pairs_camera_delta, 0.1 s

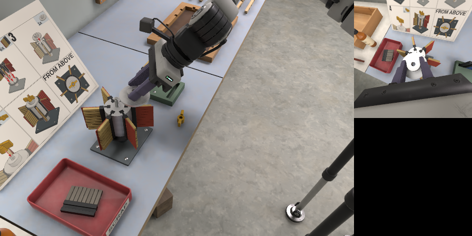R -98 -67 665, -72 51 47, -10 -75 66, 33. Camera 654, 4 -67 -74

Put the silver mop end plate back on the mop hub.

position x=-2 y=-7 z=+6 rotation rx=+0.1 ry=+0.4 rz=+0.3 grip=-10
